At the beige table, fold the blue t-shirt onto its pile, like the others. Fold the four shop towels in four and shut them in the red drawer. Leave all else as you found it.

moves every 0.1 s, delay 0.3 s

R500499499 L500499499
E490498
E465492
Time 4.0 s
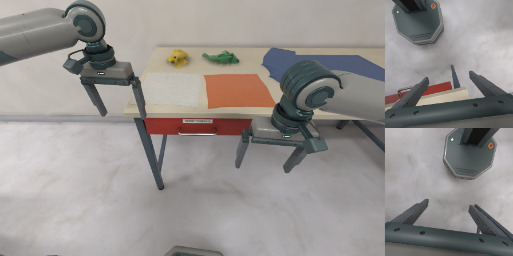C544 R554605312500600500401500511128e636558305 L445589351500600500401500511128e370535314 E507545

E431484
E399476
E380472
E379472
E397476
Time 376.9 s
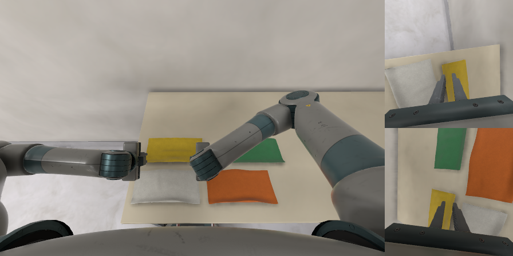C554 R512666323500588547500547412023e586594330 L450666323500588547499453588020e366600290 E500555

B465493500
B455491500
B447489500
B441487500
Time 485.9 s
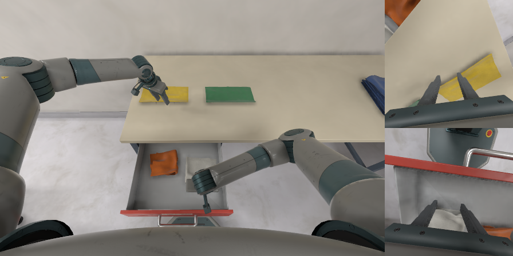C555 R513705299500599515400500500073e592619312 L463661405514595526412500547052e397567329 E500555

R500506500 L499508525505476499500
R500506499 L500507522505478499500
R500504499 L500506517504483499500
R500503499 L500504512503487500500
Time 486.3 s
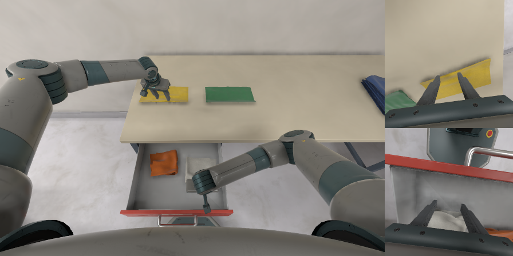C555 R513707298500599514400500500076e592620311 L462664414506594533402500520055e403570331 E500555

L500502507
L500500503501496500500
hold
hold
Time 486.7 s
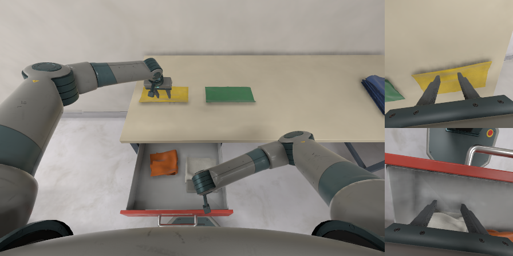C555 R513709298500599514400500500076e592620311 L461666419501593537400500502055e409573333 E500555

L500499499
hold
R501500499
R501501499
R501502499
R500502499
R500503499
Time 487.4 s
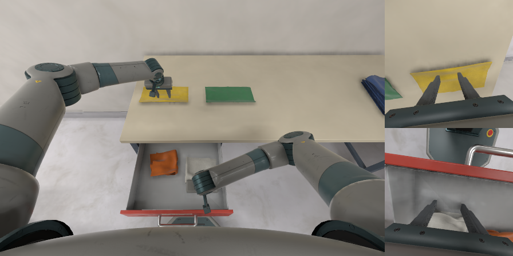C555 R513709298500599514400500500076e592621311 L461666420500593537400500500055e410573333 E500555

R500503499
R500503499
R500503499
R500499499
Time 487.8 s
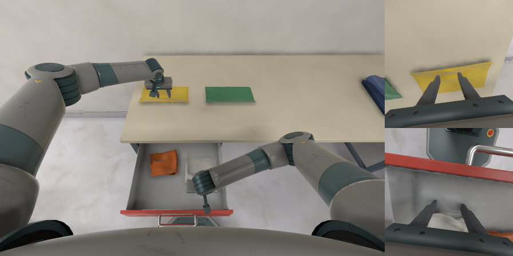C555 R513710298500599514400500500076e592621310 L461666420500593537400500500055e410573333 E500555

hold
hold
hold
hold
hold
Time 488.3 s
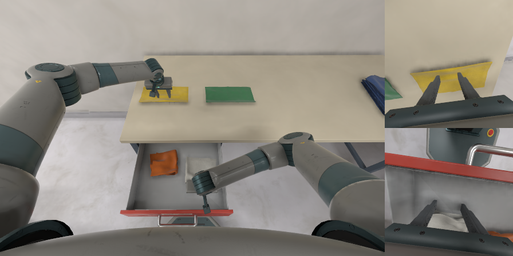C555 R513710298500599514400500500076e592621310 L461666420500593537400500500055e410573333 E500555

R500499503
R500499506
R500500512
R501500517
R501500520
R501499522
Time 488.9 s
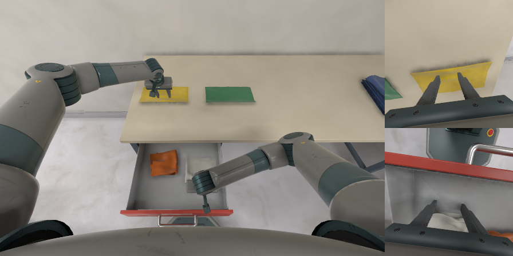C555 R513710299500599514400500500076e592621310 L461666420500593537400500500055e410573333 E500555

R500499523
R500499523e501489509
R500500522e500489509
R500499523
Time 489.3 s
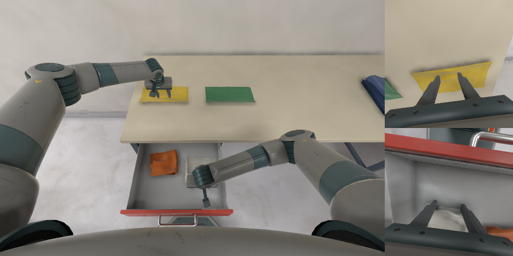C555 R513710304500599514400500500076e593619312 L461666420500593537400500500055e410573333 E500555

R500500523
R500500523
R500500519
R500499514
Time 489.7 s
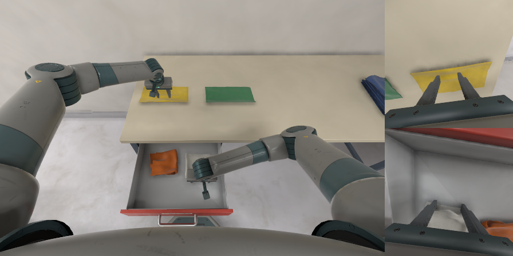C555 R513710311500599514400500500076e593616314 L461666420500593537400500500055e410573333 E500555

R500499510
hold
hold
hold
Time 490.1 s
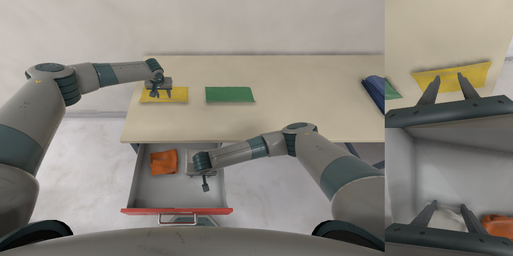C555 R513710318500599514400500500076e592614316 L461666420500593537400500500055e410573333 E500555

hold
R501495494500500500497 L499503504
R501489490500500500490 L498507510
R502480486e505493504 L497513516
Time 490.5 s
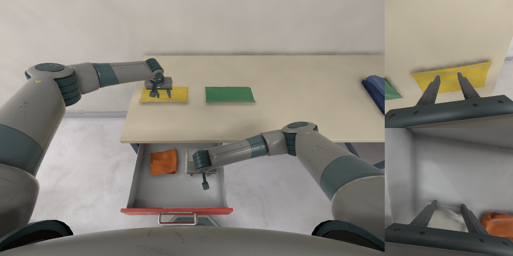C555 R513710319500599514400500500076e592614316 L461666420500593537400500500055e410573333 E500555

R503472485 L497517519
R505467488500500501500 L497517516
R507464492500500501496 L498514512
R509461497500500502500 L499511507
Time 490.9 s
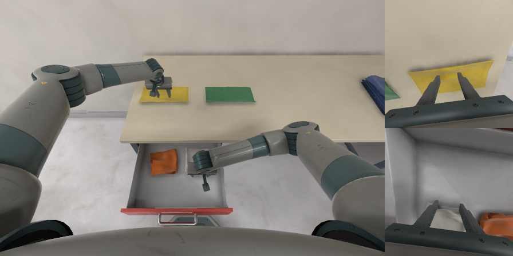C555 R513707317500599514400500500066e593614316 L461669423500593537400500500055e412575334 E500555

R511460499501500503496e521478506 L500508505
R513459499501500504500e526476505 L500506503
R514459499502500505500e529476502 L500505502
R514464499502500505500e528479500
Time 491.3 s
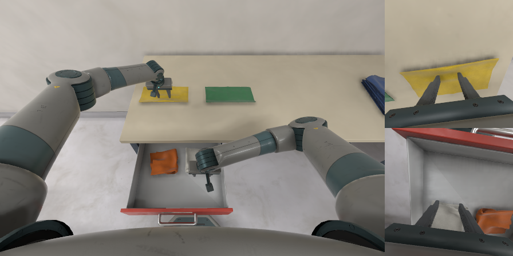C555 R515696314498599515400498500058e597610318 L460674427500593537400500500055e418579334 E500555

R511471499501500504500
R508482499501500503500 L500500499
R504490499500500501497
hold
